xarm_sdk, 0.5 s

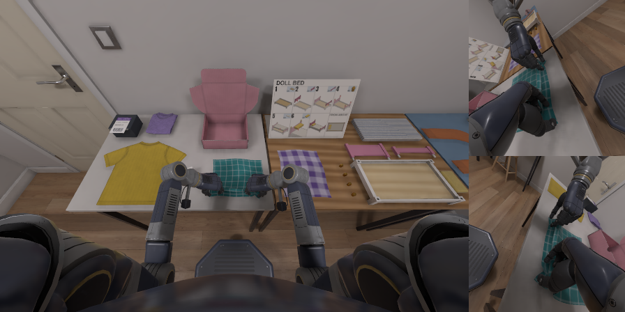R 361 -87 798, 0 0 -100, 22 98 0, 16, tips 15 25 124, 16 68 126, 6 43 74, -10 40 66, -21 39 60. L 365 88 798, 0 0 -100, -19 98 0, 16, tips 15 -25 125, 15 -68 125, 6 -43 75, -10 -40 66, -22 -39 60. Base. Head 0 56. Camera 103 0 1486, 56 0 -83, 0 -100 0
right.set_servo_cartesian([360.5, -86.8, 797.6, 179.8, 0.1, 167.2])
right.set_gripper_position(139)
right.move_thumb(15.0, 25.1, 124.5)
right.move_index(15.5, 68.2, 125.7)
right.move_middle(6.3, 43.4, 74.4)
right.move_ring(-9.9, 40.2, 66.5)
right.move_little(-21.4, 39.3, 60.1)
left.set_servo_cartesian([364.9, 88.3, 797.7, 179.8, -0.1, -169.3])
left.set_gripper_position(142)
left.move_thumb(15.0, -24.7, 124.8)
left.move_index(14.9, -68.3, 125.3)
left.move_middle(6.3, -43.4, 74.7)
left.move_ring(-9.8, -40.1, 65.9)
left.move_little(-21.6, -39.4, 59.9)
base.move(0.0, 0.0, 0.0)
head.move(0.0, 56.0)

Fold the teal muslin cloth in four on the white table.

right.set_servo_cartesian([361.2, -86.8, 792.7, 179.8, 0.1, 167.2])
right.move_thumb(15.2, 25.0, 124.8)
right.move_index(15.4, 68.3, 125.7)
right.move_middle(6.3, 43.4, 74.5)
right.move_little(-21.1, 39.3, 60.2)
left.set_servo_cartesian([365.5, 88.3, 795.3, 179.8, -0.1, -169.3])
left.move_thumb(15.2, -24.8, 124.8)
left.move_index(14.6, -68.5, 125.2)
left.move_middle(6.2, -43.4, 74.8)
left.move_ring(-9.8, -40.1, 65.7)
left.move_little(-21.4, -39.4, 60.0)
base.move(-0.1, 0.1, 0.0)
